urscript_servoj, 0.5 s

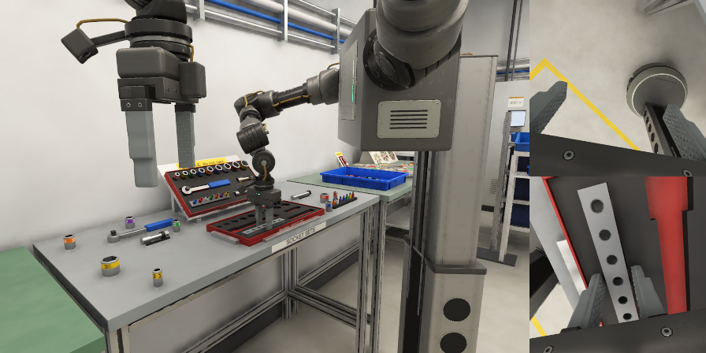R joints 79 20 -116 119 -69 -24 136, 364 -154 913, 1 -1 -100, 79 -61 1, 32. L joints 143 63 -137 117 -82 20 136, 411 469 1202, 0 0 -100, 0 -100 0, 110. Torso joints 881. Base. Camera 266 826 1255, 9 -98 -18, -100 -9 -2
servoj([1.3768, 0.3440, -2.0227, 2.0839, -1.2056, -0.4138, 2.3698]) # right
rq_move(181) # right
servoj([2.4889, 1.1002, -2.3968, 2.0402, -1.4295, 0.3437, 2.3714]) # left
rq_move(0) # left
set_torso([0.881])
set_base([0.000, 0.000, 0.0000])

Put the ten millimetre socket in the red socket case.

servoj([1.5102, 0.4776, -2.0129, 2.2981, -1.2431, -0.3478, 2.4631]) # right
rq_move(172) # right
servoj([2.4923, 1.0960, -2.3940, 2.0431, -1.4318, 0.3482, 2.3768]) # left
set_torso([0.879])
set_base([0.000, 0.000, 0.0002])
